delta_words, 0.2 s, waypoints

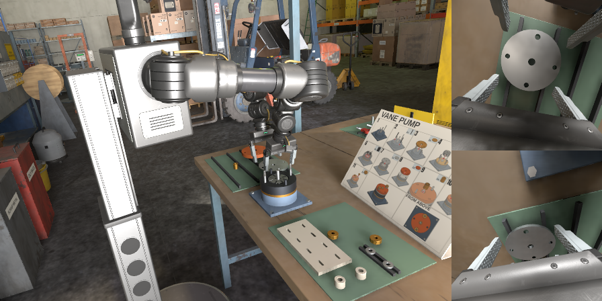R 162 533 1145, -8 97 23, -94 0 -35, 109. L 126 535 1241, 9 97 -23, -93 0 -36, 110. Base. Camera 575, -4 37 93, 99 11 0

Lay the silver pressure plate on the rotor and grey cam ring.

R left 1 down 6 away 2 L down 6 near 2 B500500500
